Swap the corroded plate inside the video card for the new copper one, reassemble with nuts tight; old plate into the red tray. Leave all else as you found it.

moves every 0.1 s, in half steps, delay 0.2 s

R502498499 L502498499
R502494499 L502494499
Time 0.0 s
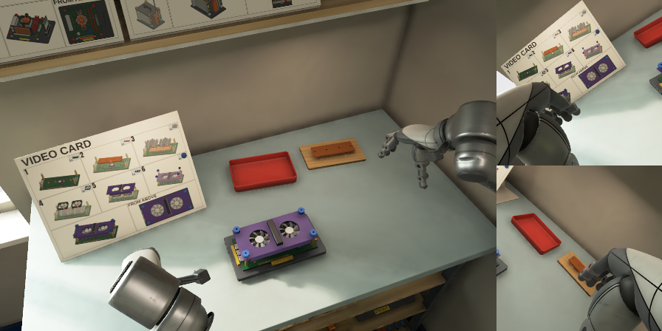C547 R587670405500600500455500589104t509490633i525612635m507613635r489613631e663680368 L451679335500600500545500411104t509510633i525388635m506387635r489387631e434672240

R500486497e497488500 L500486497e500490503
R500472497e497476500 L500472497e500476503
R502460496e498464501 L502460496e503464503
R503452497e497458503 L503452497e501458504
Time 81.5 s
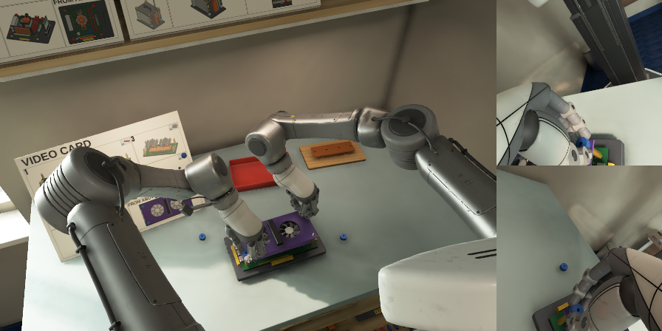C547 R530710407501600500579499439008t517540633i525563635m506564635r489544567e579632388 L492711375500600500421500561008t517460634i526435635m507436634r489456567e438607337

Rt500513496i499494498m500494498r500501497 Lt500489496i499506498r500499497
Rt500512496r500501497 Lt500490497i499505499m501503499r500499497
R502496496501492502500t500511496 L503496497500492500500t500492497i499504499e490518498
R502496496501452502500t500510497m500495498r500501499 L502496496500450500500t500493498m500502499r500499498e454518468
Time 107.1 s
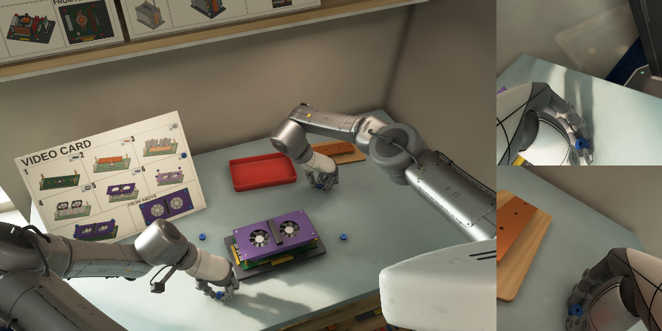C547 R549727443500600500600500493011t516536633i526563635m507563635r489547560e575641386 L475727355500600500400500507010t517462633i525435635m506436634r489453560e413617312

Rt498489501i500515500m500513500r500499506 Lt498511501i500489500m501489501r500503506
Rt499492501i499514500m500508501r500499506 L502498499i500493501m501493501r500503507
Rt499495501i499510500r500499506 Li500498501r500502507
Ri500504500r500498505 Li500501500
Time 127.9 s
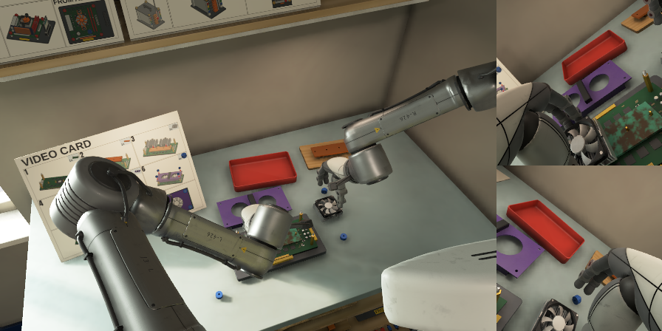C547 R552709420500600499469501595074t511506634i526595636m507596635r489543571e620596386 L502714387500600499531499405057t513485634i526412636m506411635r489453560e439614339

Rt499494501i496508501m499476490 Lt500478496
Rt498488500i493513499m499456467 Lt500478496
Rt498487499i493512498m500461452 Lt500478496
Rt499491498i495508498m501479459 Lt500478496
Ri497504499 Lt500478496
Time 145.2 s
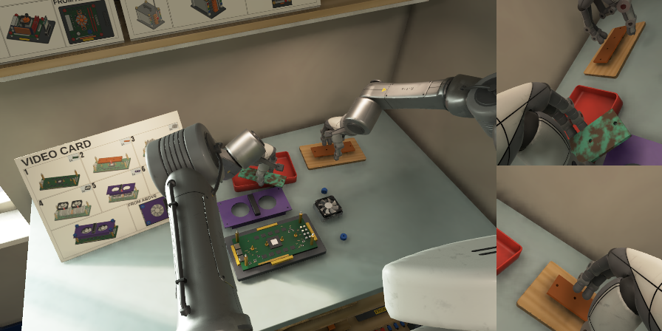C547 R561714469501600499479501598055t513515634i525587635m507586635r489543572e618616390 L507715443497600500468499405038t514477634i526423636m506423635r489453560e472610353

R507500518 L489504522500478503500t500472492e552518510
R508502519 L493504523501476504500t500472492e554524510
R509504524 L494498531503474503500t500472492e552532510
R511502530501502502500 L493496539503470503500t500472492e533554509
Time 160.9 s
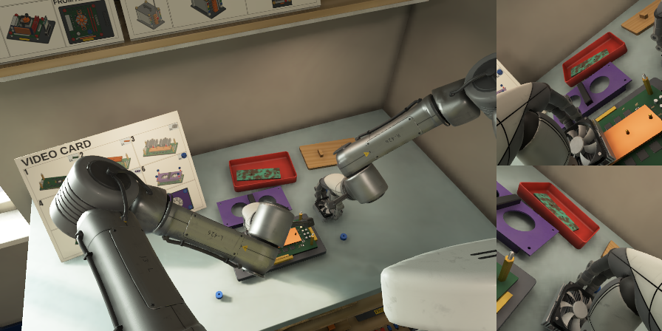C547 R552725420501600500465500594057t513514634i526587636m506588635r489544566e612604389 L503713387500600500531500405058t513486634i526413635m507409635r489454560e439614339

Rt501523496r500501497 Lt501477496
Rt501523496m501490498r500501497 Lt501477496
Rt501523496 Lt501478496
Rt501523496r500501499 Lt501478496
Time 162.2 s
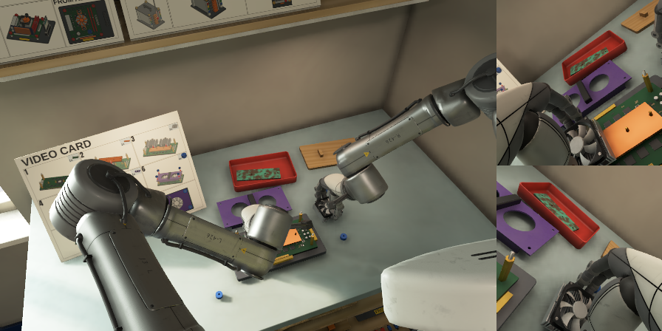C547 R552725420501600500465500594057t513514634i526587636m506588635r489546560e612604389 L502714387500600500531500405058t513486634i526413635m507409635r489454560e439615339

Rt501523496 L502502499t501478497
Rt501523496 L500504497t501477496
Rt501523496 L500504497t501477496
Rt501523496 L500504497t501477496
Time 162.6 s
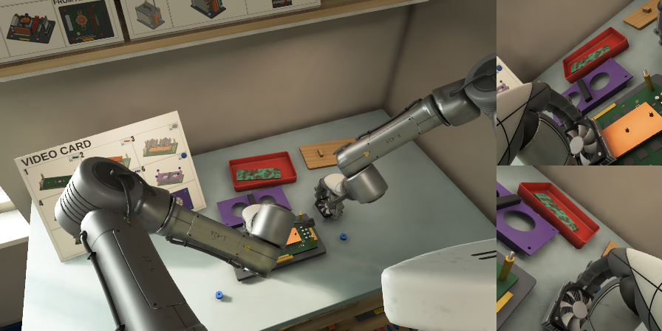C547 R552725420501600500465500594057t513514634i526587636m506588635r489546560e612604389 L503714387499600499534499406058t513486634i526413635m507409635r489454560e440616340

Rt501523496 L500504497t500478496
Rt501523496 L500502497t500478496
Rt501523496 Lt500478496
Rt501523496 Lt500478497
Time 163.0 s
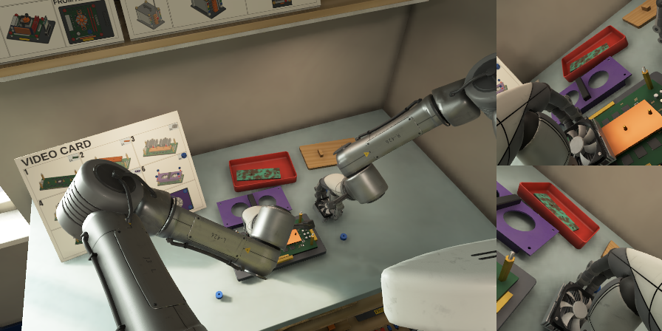C547 R552725420501600500465500594057t513514634i526587636m506588635r489546560e612604389 L503716387499600499534499406058t513486634i526413635m507409635r489454560e440617340

Rt501523496 Lt500478497
Rt501523496 Lt500478497
Rt501523496 L499500498t500477496
Rt501523496 L499502498t500481497i499509499m500510498
Rt501523496 L500504497t500492500i499504500m500504500
Rt500523496 Lt500501500i500499500m500499500
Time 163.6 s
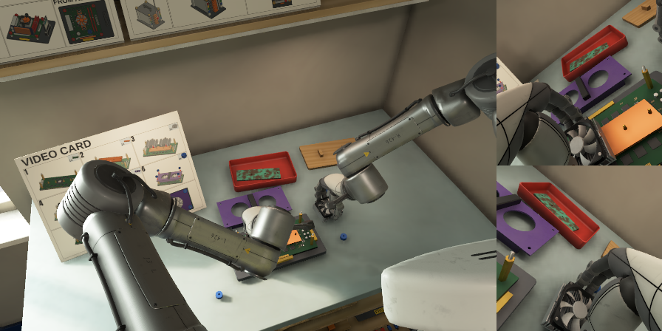C547 R552725420501600500465500594057t513514634i526587636m506588635r489546560e612604389 L503716387499600499534499406058t513486634i526413635m507409635r489454560e440617340

Rt500523496 L500500497
Rt500523496 Li500499500m500499500
Rt500523496 Lt500501500i500499500
Rt500523496 Lt500502500i500498500m500498500
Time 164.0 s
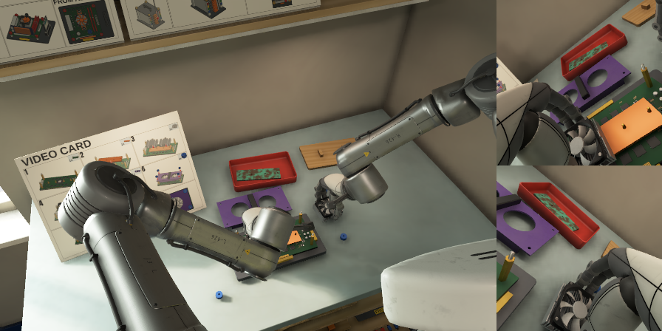C547 R552725420501600500465500594057t513514634i526587636m506588635r489546560e612604389 L503717387499600499534499406062t512488634i526411635m507407635r489454560e440618340

Rt500523496 Lt499507500i500494500m500494500r500501502
Rt500523496 Li500494500m500494500r500501506
Rt500523496 Lt499504500m500497500r500502508
Rt500523496 Lm500501500r500502507
Rt500523496 Lm500502500r500501505
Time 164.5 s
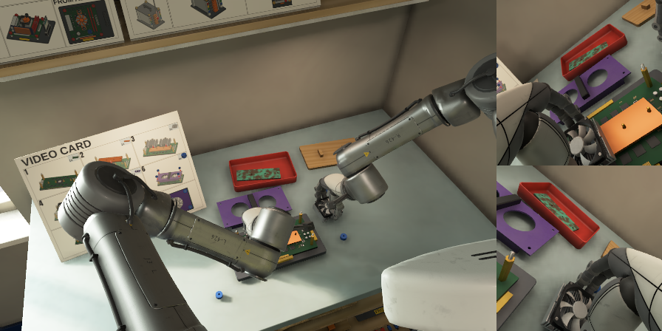C547 R552725420501600500465500594057t513514634i526587636m506588635r489546560e612604389 L503717387499600499534499406074t511494634i526405636m507402636r489455564e440618340

R500490497t500523496 L499486498i499500500m500502500
R500480497t500523496i498487498 L499468498t500499500i499501500r500500502e503472497
R495464494t500523496 L500460497t501496500i500504500m500504500
R487452487t500523496e490462490 L499458496t501492500i500508500m500507500
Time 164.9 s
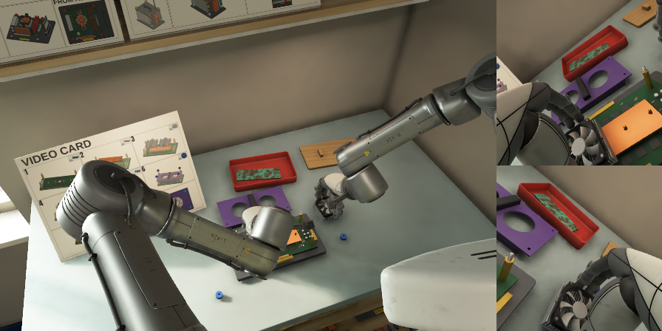C547 R552724420501600500466500594057t513514634i526587636m506588635r489546560e612604389 L502715387499600499534499406074t511494634i526404635m507403636r489456571e440617340

R473440473t500523496m501491498e480454488 L477462490t502490500i500510500m500510500
R456430461t500523496e470450486 L449468482t502489500i500511500m500510500
R443430451500502500500t500523496e462452485 L422480473502502499500t502490500i500511500m500511500
R437436445t500523496e453458484 L404492467t502491500i500505500m500511500
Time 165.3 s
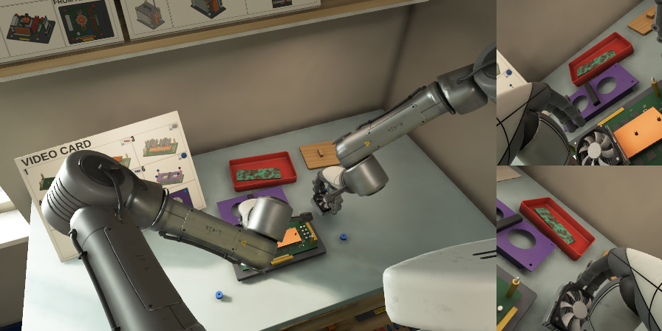C547 R548713416500600500466500594057t513514634i526587635m507588635r489546560e611596387 L499707386499600499534499406056t513486634i526414636m507412636r489457571e438610337

R435448442499502498500t500523496e445466486 L398500467t501493500i500505500m500506500
R431458440t500523496e439476488 L400502465500502500500t500498500i500504500m500504500
R432486439498502501500t500523496e431496494 L416502470t500498500
R437516441t500523496 L436500478502502499500t500497499m500504499r500500499
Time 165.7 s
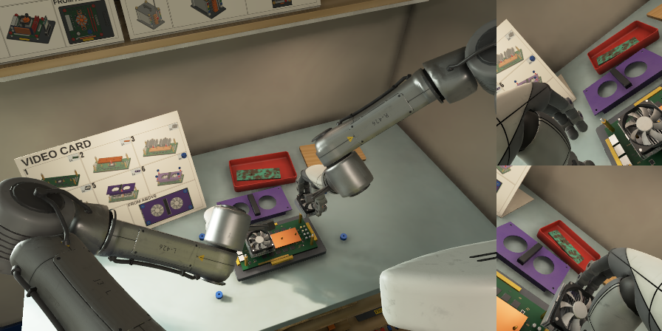C547 R534700404501600500467500594057t513514634i526587635m507588635r489546560e602586383 L478705379500600499532500405036t514475634i526423636m507423636r489457571e422607322

R453546458500502500500t500523496 L463498486t500501500m500501500r499500500
R475564476t500523496 L488498494t500499500r500500501
R491558489t500523496 Lr500500501
R500538497t500523496
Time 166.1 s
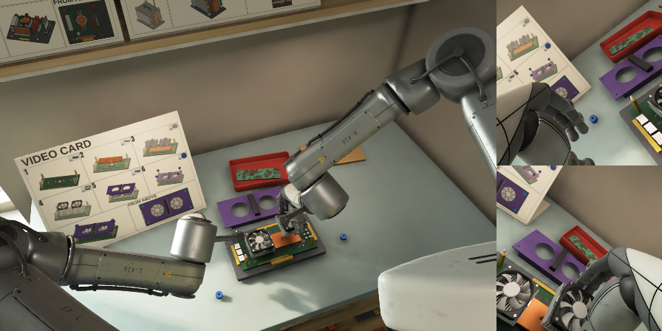C547 R521706394501600500469500595057t513514634i526587635m507588635r489546560e587589383 L466706375500600500531500405032t515474634i526425636m507426635r489457571e412607308

R503516497t500523496
Rt500523496
Rt500523496
Rt500523496
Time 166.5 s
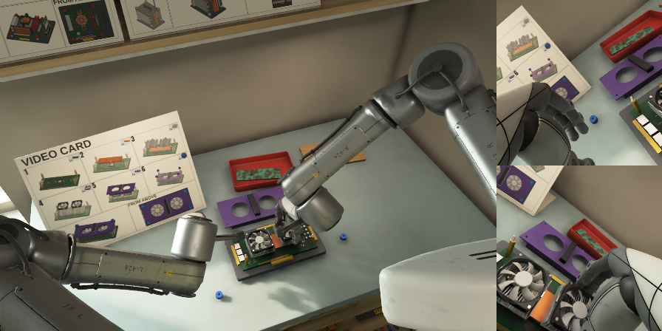C547 R521714393500600500469500595057t513514634i526587635m507588635r489546560e583597385 L466706375500600500531500405031t515473634i526425636m507426636r489457572e412607308

Rt500523496
Rt500523496
R504498499t500523496 L504498499
R506498501t500523496 L506498501
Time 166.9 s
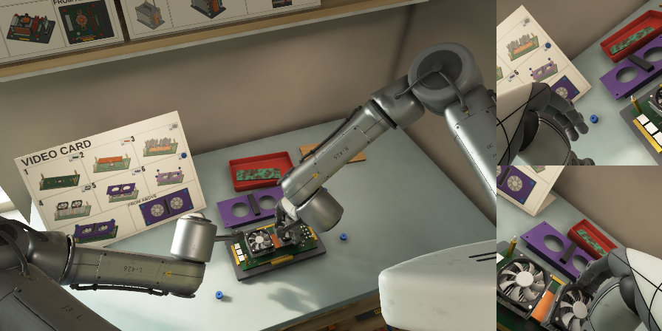C547 R521713393500600500469500595057t513514634i526587635m507588635r489546560e583597385 L466706375500600500531500405031t515473634i526425635m507426636r489457572e412607308

Rt500523496
Rt500523496
Rt500523496
Rt500523496
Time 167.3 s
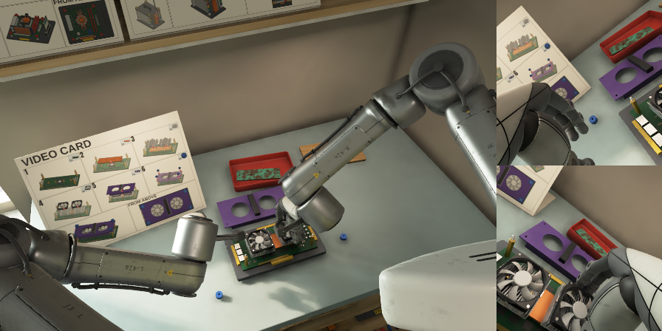C547 R521714393500600500469500595057t513514634i526587635m507588635r489546560e583597385 L467706376500600500531500405031t515473634i526425636m507426636r489457572e413607309

R503498497500502500500t500523496
R503500497502506499500t500523496
R502500499500508497500t500523496
R502502499t500523496
R502502499t500523496
R503504497t500523496
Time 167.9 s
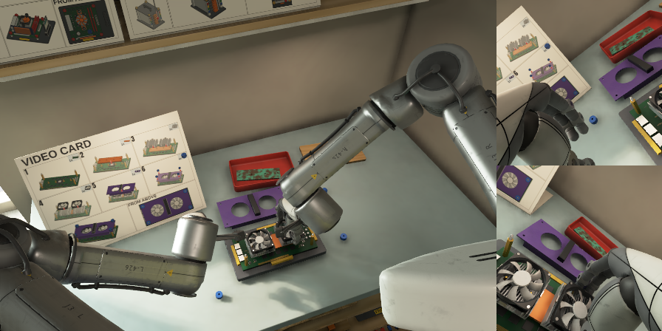C547 R521714393502600500472500596057t513514634i526587635m507588635r489546560e582597385 L467706376500600500531500405031t515473634i526425635m507426636r489457572e413607309

R503504497t500523496
R502504499t500523496
R502504499t500523496
Rt500523496
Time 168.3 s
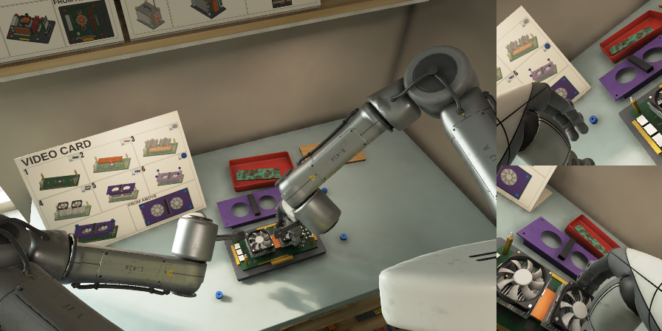C547 R521715393502600500473501596057t513514634i526587635m507588635r489546560e581598385 L467706376500600500531500405031t515473634i526425635m507426636r489457572e413607309

Rt500523496
Rt500523496
Rt501523496
Rt501523496
Rt501523496
Rt501523496
Rt501523496
Rt501523496
Rt501523496
Rt501523496
Rt501523496
R503500497t501523496
R503502497t500519497i498489499m501492499
R502504499t500508500i499495500m500497500
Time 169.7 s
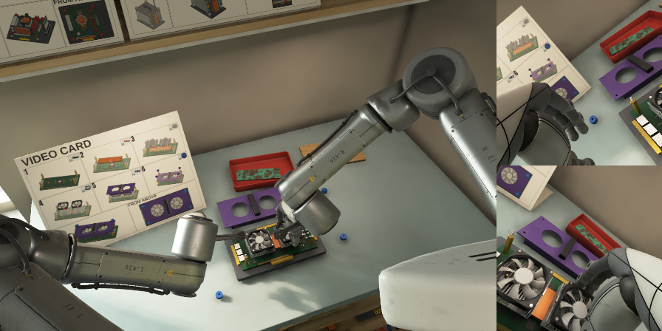C547 R521716393502600500473501596057t513514634i526587635m507588635r489546560e581599385 L467706376500600500531500405031t515473634i526425636m507426636r489457572e413607309

Rt500499500i499500500m499500500
R503500497i500501500m500501500
hold
Rt500499500i500501500m501501500
Rt500498500i500502500m500502500
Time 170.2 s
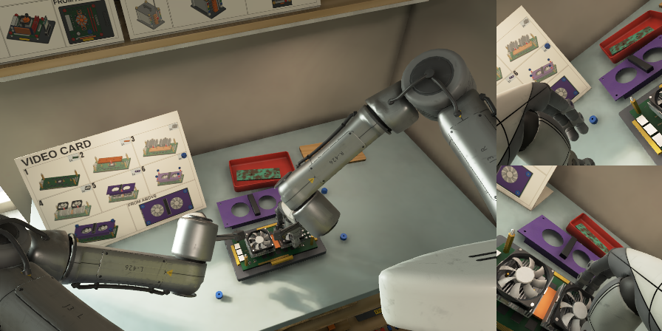C547 R521717393502600500472501596061t512512634i526589636m506590636r489546560e581600385 L467706376500600500531500405031t515473634i526425636m507426636r489457572e413607309

Rt499494500i500506500m500506500r500499502
Rt499494500i499508500m500508500r500499506
R502498499i499505500m500505500r500498508
Ri499501500m500500499r500498507
Rm500498500r500499505 L503498500
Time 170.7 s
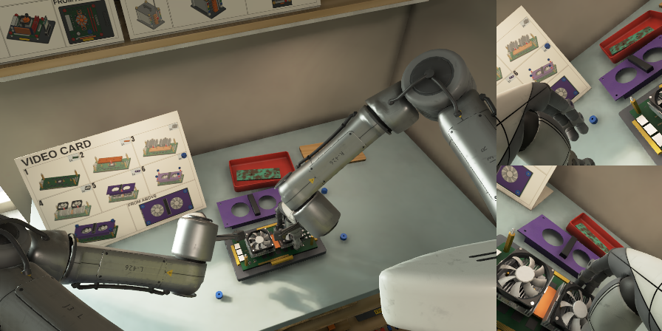C547 R521717393502600500473501596074t511507634i526596636m507597636r489545564e581600385 L467706376500600500531500405031t515473634i526425635m507426636r489457572e413607309

R502486499 L517502517500518500500
R502468499m500499500r500500502 L533506540500542500500
R503460497t501504500i500496500m500496500 L545510562500560500500e523498535
R506460501t501507500i500493500m500493500 L553512575500572500500e535496549
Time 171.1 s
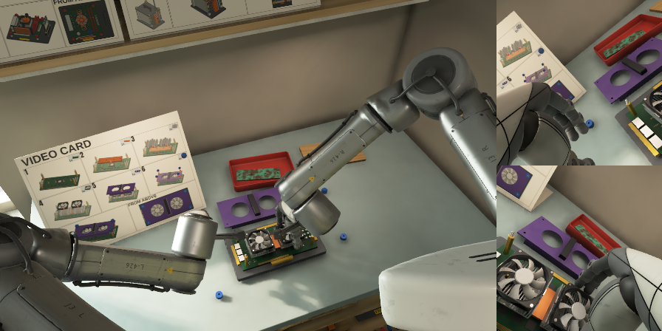C547 R521715393502600500473501596074t511506634i525596636m507596636r489544570e581599385 L469706379500600500522500402031t515473634i526425635m507426636r489457572e413607309

R526464507t502510500i500490500m500490500 L558512581500578500500e545498559
R554470516500498500500t502511500i500490500m500489500e549468497 L558514581502580499500e558498569
R579480524t502510500i500489500m500489500e571474502 L558514581502580499500
R594490530501498502500t502510500i500489500m500490500e589486505 L558512581502580499500
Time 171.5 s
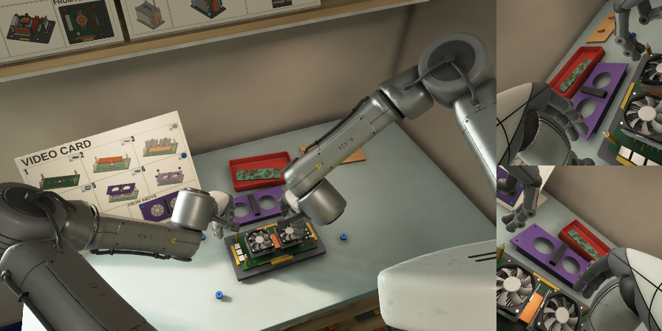C547 R525707394502600500472500596057t513514634i525587636m507587635r489543571e585592384 L480710395499600499468499405031t515473634i526425636m507426636r489457572e421606320

R603500532500496503500t501508500i500495500m500495500e594494501 L560512583500580497500
R600504532498496501500t500502500i500496500m500496500 L558512581500578497500
R585500526i500499500m500499500 L551508569502566499500e590566563
R566498518500498500500t500503499i500496499m500496499r500500499e572504493 L537508549502552499500e562582545
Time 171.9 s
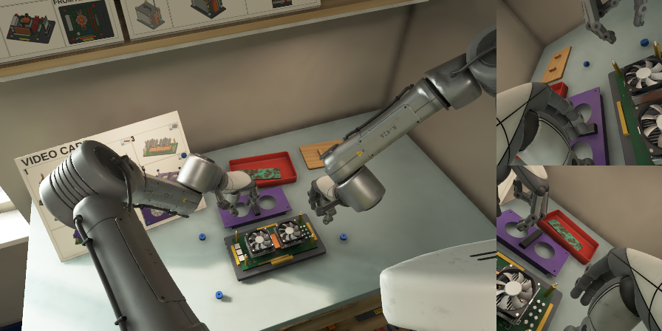C547 R545705401500600500470500595035t514525634i525576636m507576635r489543571e604587384 L492714414500600499419499441031t515473634i526425636m507426636r489457572e441605338

R536496509t500501500i500499500m500499500r500500501e549508497 L516504526502530499500e537560524
R511498501t500501500i500499500m500499500r500500501 L505500506e516528510
Ri500501500m500502500r500500501 Le504516505
Rt500501500m500501500
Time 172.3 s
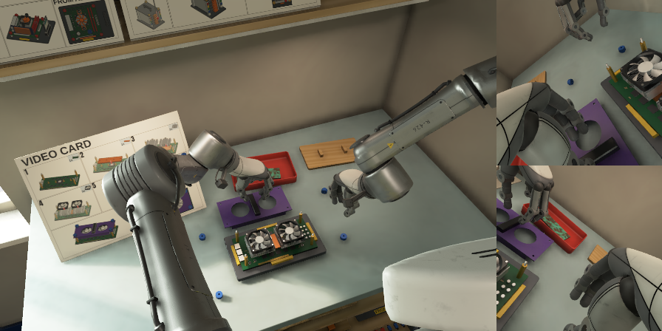C547 R557706405500600500468500595031t515526634i525574635m507574635r489543572e620587382 L499715424500600500404500470031t515473634i526425636m507426636r489457572e455618348

Rr500500499
L500498497500500500500
R502498499
L500502497
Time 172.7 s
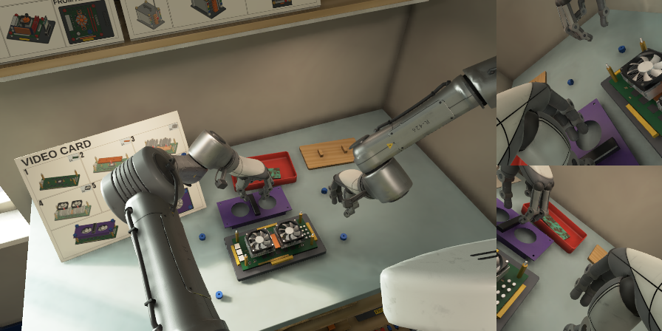C547 R557706405500600500469500595032t515527634i525574635m507575635r489543572e620587382 L499715423500600500405500470031t515473634i526425636m507426636r489457572e455618348

L497518497e498534501
L497528497e496548501
L497530497e496548501
L499524496t500498500i500503500m500504500e497542500
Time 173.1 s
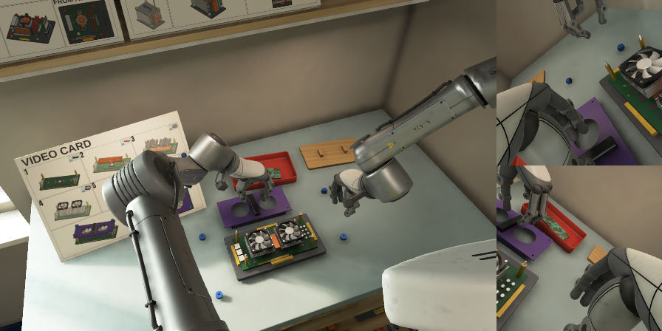C547 R557706405500600500469500595032t515527634i525574635m507575635r489543571e620587382 L499718423500600500404500470031t515473634i526425636m507426636r489457572e455621348

L499516496t501496501i500505500m500506500e499534498
L500506497i500505500m500506500e504520502
Lt501496500i500505500m500506500e505516503
L500498497t501494500i500505500m500506500
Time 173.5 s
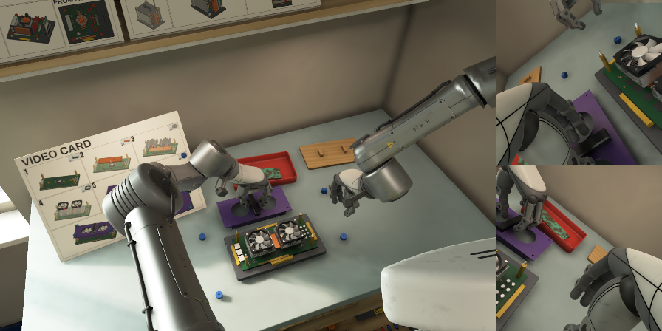C547 R557705405500600500469500595032t515527634i525574635m507575635r489543571e620587382 L498723423500600500404500470025t515471634i526429636m507430636r489457572e453628348

Li500506500m500506500
Lt501495500i500506500m500506500
Lt500500499i500506500m500501500
Lt501495498i500502499m500503498
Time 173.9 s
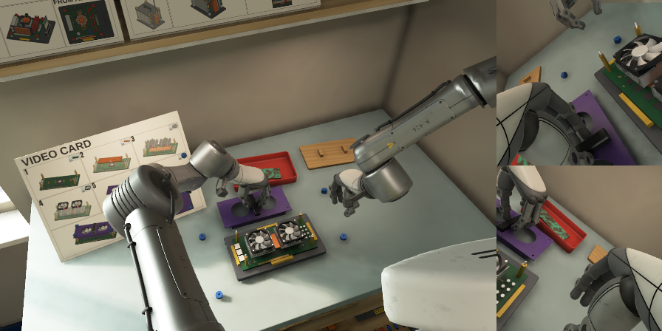C547 R557706405500600500469500595032t515527634i525574635m507575635r489543571e620587383 L499723423500600500404500470014t516466635i526435636m507436636r489457572e453628347

Lt502484495i499506497m499508496r500500498
Lt503473491i498510496m499512494r500500497
Lt504469488i497513495m499514493r500500497
Lt503471489r500500497
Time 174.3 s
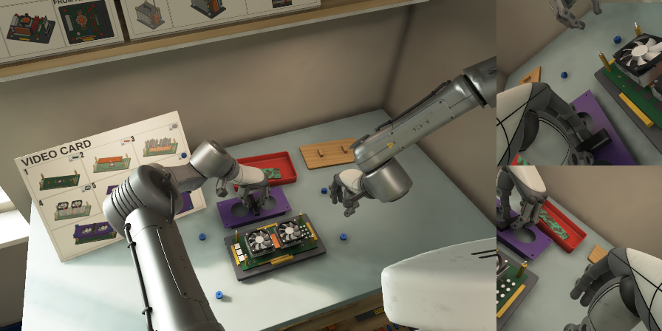C547 R557706405500600500469500595032t515527634i525574635m507575635r489543571e620587383 L499723423500600500404500470011t516465634i526438635m507438636r489457571e453628347

Lt503471489r500500497
Lt503472489r500500497
L498498494t503472489r500500497
Lt503472489r500499497
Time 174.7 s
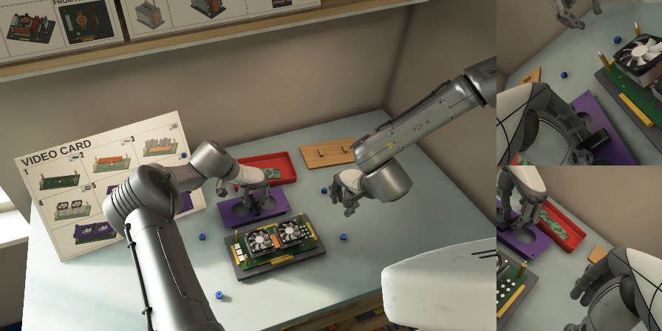C547 R557706405500600500469500595032t515527634i525574635m507575635r489543571e620587383 L499723423500600500404500470010t516464634i525437635m508438635r489457567e453628347

Lt503472489r500499497
Lt503472489r500499497
Lt503472489
L499496498t503472489r500499498
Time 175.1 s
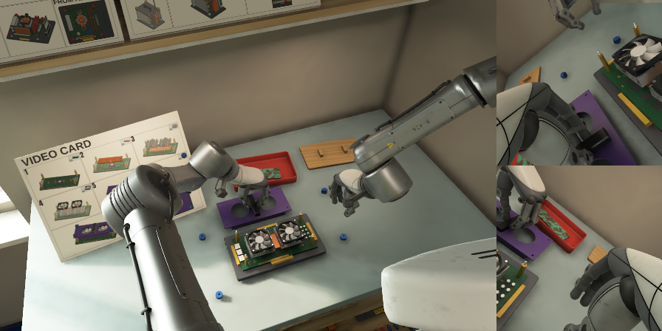C547 R557706405500600500469500595032t515527634i525574635m507575635r489543571e620587382 L498723423500600500404500470010t516464634i525437635m508438635r489456563e452628347

L499488498t503472489
L499476496t503472489r500498499
L501460492t503472489
L502444490t503472489
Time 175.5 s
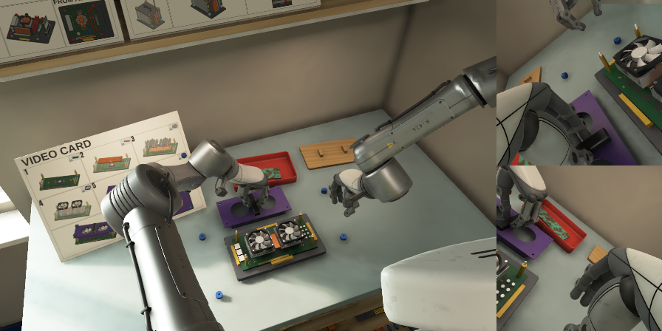C547 R557706405500600500469500595032t515527634i525574635m507575635r489543571e620587382 L498722423500600500404500470010t516464634i525437635m508438635r489454561e452628347

L510428474t503472489
L516418453t503472489
L525424436499498498500t503472489
L529436422t503472489
